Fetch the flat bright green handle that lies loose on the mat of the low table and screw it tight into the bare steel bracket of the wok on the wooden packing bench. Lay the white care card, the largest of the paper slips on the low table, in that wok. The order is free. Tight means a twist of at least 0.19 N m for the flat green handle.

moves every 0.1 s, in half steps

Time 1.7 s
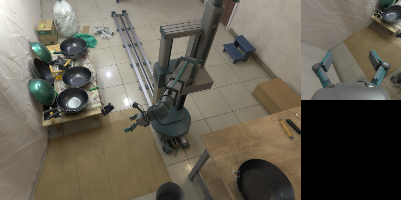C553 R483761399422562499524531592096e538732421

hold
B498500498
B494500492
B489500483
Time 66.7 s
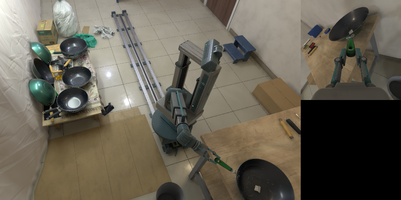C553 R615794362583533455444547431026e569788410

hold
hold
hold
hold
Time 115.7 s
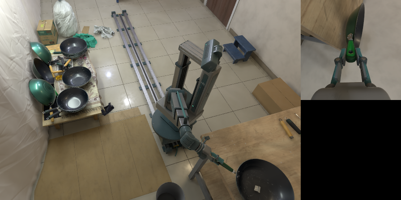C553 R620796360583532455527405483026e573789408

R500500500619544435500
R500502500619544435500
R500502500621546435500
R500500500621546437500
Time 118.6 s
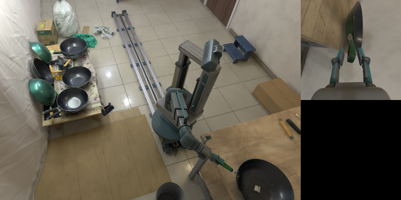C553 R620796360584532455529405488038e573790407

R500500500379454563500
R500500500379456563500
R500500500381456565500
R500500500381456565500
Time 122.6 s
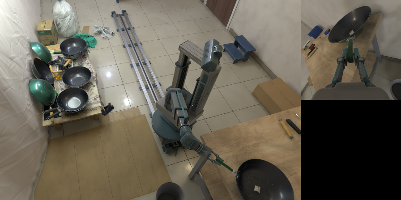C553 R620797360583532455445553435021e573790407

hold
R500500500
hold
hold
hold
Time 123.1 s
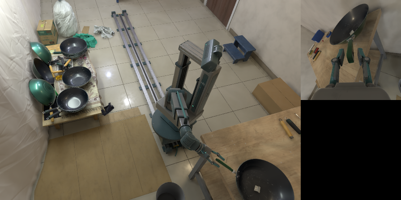C553 R620796360584532455445558439038e573790407

R500500500458484522500
R500500500417468544500
R500500500390458558500
R500500500383456562500
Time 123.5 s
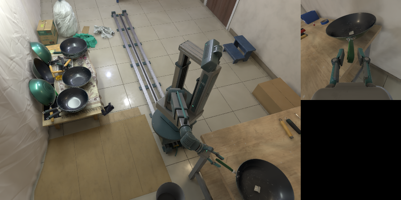C553 R620796360584532455451507413038e573790407

R500500500381454563500
R500500500379454563500
R500500500379454563500
R500500500379454563500
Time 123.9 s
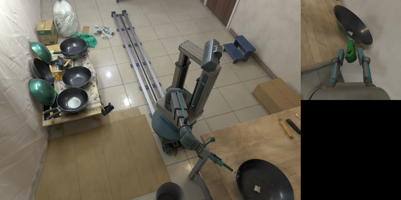C553 R620796360584532455488430429038e573790407

R500500500381454565500
R500500500381454565500
R500500500381454563500
R500500500379454563500
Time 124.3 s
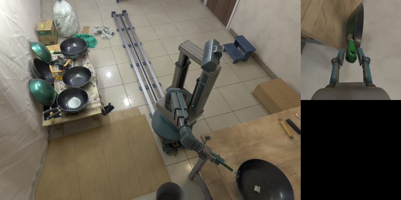C553 R620797360584532456534406498038e573789407

R500500500379454563500
R500500500379456563500
R500500500381456563500
R500500500381454565500
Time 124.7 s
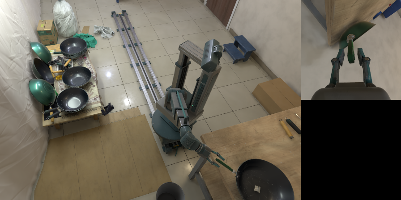C553 R620797360584532455555451568038e573790407

R500500500381454565500
R500500500379454565500
R500500500379454563500
R500500500381454563500
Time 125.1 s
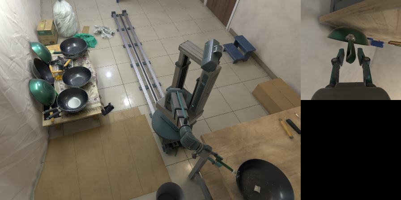C553 R620796360584532455534533588038e573790407

R500500500381454563500
R500500500386458559462
R500500500420470541500
R500500500460486522500
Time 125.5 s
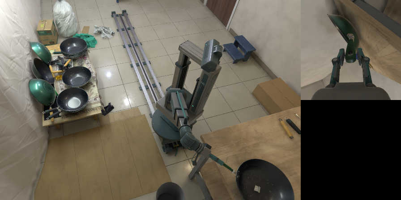C553 R620796360584532455498584555032e573790407

hold
hold
hold
R500502500507502496500
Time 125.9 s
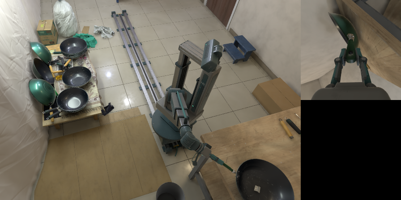C553 R620796360584532455496585553026e573789407

R500502500536514479500
R500500500570526461500
R500500500594536451500
R500500500603538446500
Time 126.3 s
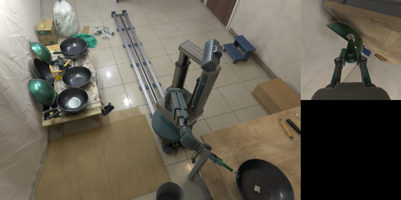C553 R620796360584532455524553581026e573790407

R500500500605540445500
R500500500607540445500
R500500500607540445500
R500502500606538443500
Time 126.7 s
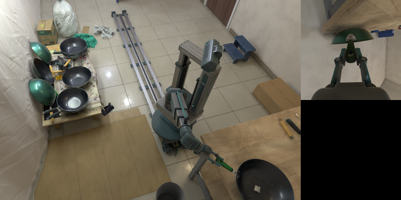C553 R620796360583532455552482583026e573790408

R500502500606538443500
R500500500606538443500
R500500500606538443500
R500500500605538443500
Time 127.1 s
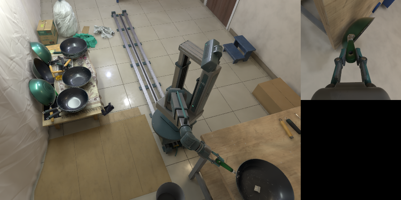C553 R620797359583532455550422537026e573790408

R500500500605538443500
R500500500605538443500
R500500500606538443500
R500500500605538443500
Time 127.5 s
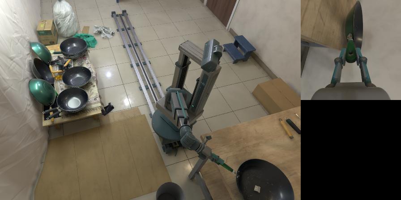C553 R620796359583532455519407469026e573790407

R500500500597536448500
R500500500587532455500
R500500500571526463500
R501502502556520470500
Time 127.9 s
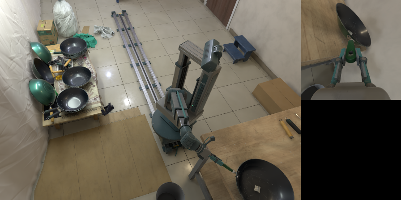C553 R620796359583532455486433427026e573790407

R501502502534512482500
R501502502516506491500
R500500500
hold
hold
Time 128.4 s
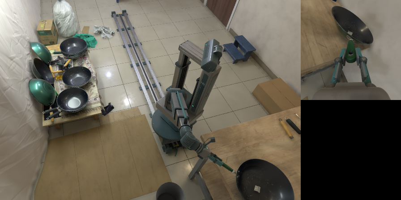C553 R620797359583531455479443421026e573790408

R500500500513504494500
R500500500524508489500
R500500500531510485500
R500502500532510483500
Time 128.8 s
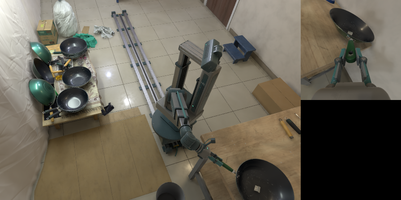C553 R620796359583532455472453416026e573790407

R500502500532512483500
R500500500531510483500
R500500500522508490500
hold
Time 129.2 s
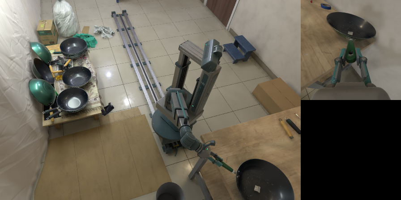C553 R620796359583532455463472412026e573790407

hold
hold
R500500500507502496500
R500500500513504494500
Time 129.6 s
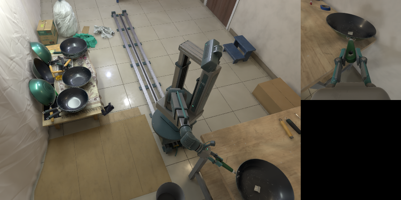C553 R620796359583532455461475411026e573790407

R500500500516504491500
R500500500516504491500
R500502500513504494500
hold
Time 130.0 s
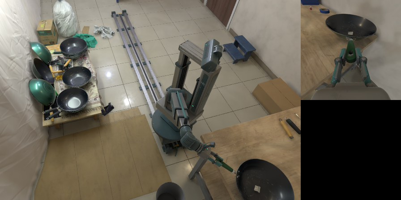C553 R620796359583532455458484411026e573790407

R501502502504500499500
hold
R500500500
R500500500
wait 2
R500500500504500499500
R500500500507500496500
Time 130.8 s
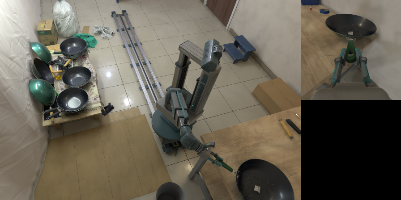C553 R620796359583532455457484411026e573790407

R500500500509502495500
R500500500509502495500
hold
hold
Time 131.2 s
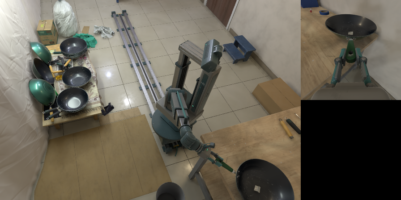C553 R620796359583532455456488411026e573790407

hold
R500502500504500499522
hold
hold
hold
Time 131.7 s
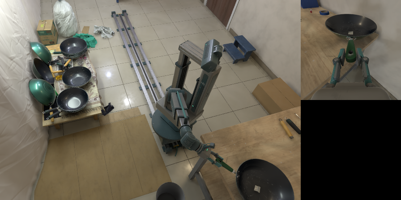C553 R620797359583532455456490411038e573790407

hold
hold
R493496504
R480492512
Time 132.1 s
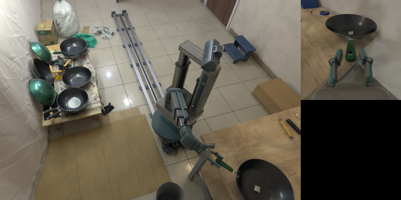C553 R620796360583532455456490411048e573789407

R462482521
R444474530
R438462532499500498509
R442452531
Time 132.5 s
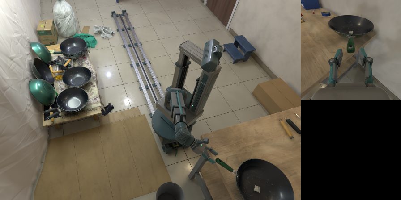C553 R610791365583532455456490411049e566786412

R455452523500500500512
R469460517
R482474509
hold
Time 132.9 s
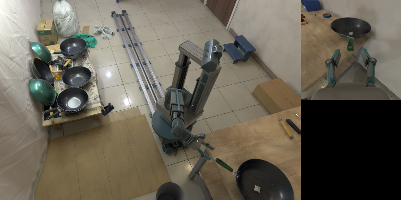C553 R605785368583532455456490411060e560780414

hold
hold
hold
hold
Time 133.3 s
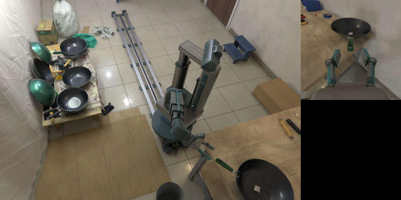C553 R605784368583532455456490411060e560779414

hold
hold
hold
hold
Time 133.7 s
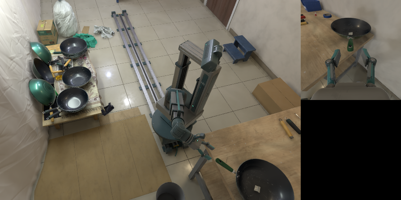C553 R605784368583532455456490411060e560779414

done
